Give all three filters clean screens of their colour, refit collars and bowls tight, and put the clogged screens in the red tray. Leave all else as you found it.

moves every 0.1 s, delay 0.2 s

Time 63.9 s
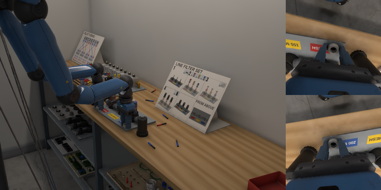C521 R479676598500600500440500580035e424611541 L435676657500600500440500580049e365611619

hold
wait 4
R499499501
hold
hold
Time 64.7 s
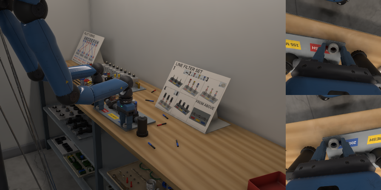C521 R479676598500600500440500580050e424611541 L435676657500600500440500580050e364611619

hold
R500483501 L500491500
R500466504500500500504 L499482499
R497455514 L492477498502500497500
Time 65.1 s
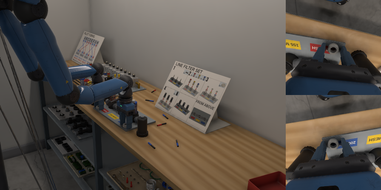C521 R479673599500600500440500580050e424611541 L435675657500600500440500580050e364611619

R495450526 L484476497504500494500
R494449533 L475477496506500492500
R494453533 L469478495507500490500
R495465527 L467478495508500489500
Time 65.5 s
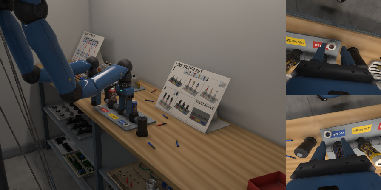C521 R477652608500600500440500580054e427608548 L429664655508599506440500580050e354614614

R495478524 L467477494509500488500
R494488534 L467477494509500488500
R493494546 L467477494508500488500
R493499546 L467477495508500488500
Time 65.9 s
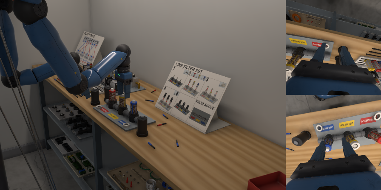C521 R474641622500600500440500580054e430603558 L414654653525595519440500580050e332615602

R494504538 L467478495508500489500
R496510522 L471480495508500490500
R498515508 L476482495507500491500
R500517501 L483487496505500494500
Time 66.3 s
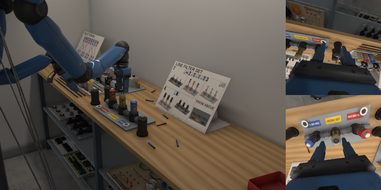C521 R471643638500600499440500580054e432596569 L401645650540586530440500580050e313609588

R501514499501500500469 L490492497503500496500
R501509499 L496496499
hold
R500501501
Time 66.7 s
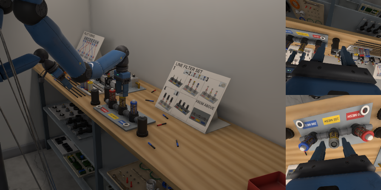C521 R471649638500600500440500580049e432596569 L396640649546582534441500580050e306605580

hold
hold
hold
hold
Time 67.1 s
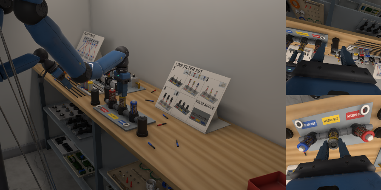C521 R471649639500600500440500580033e432596569 L395641649546582534440500580050e306605580

L500500500
hold
hold
R500486498
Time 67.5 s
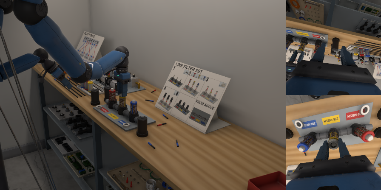C521 R471649638500600500440499580033e432596569 L395641649546582534440500580050e306605580

R499473495
R495476484
R492488473
R492501474
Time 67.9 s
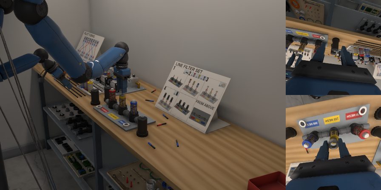C521 R471642637500600501440499580033e432596569 L396641649546582534440500580050e306605580

R493512479
R494527482
R495540482
R494548482
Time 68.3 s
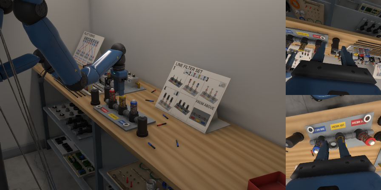C521 R468644626500600501440499580033e428603560 L395640649546582534440500580050e306605580

R494549482
R496540486
R497528491
R498519496
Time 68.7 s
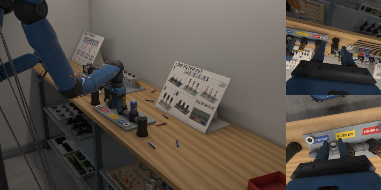C521 R465665618499600500440500580033e424608551 L396641649546582534440500580050e306605580

R500515499
R500513500
R500511500500500500517
R500506500
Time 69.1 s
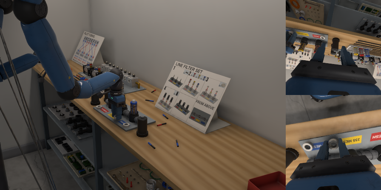C521 R465674617500600500440500580033e423609549 L396641649546582534440500580050e306605580

hold
hold
R500500500
hold
